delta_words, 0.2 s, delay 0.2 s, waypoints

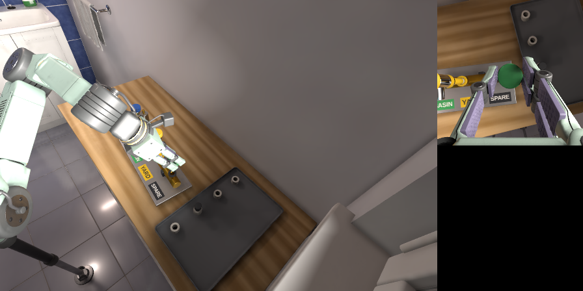R -81 481 363, 44 86 24, 48 -1 -88, 34. Base. Camera 688, 8 75 65, 99 -10 0

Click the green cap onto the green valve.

R left 36 up 16 away 37 ccw 7 close 34 B500500500
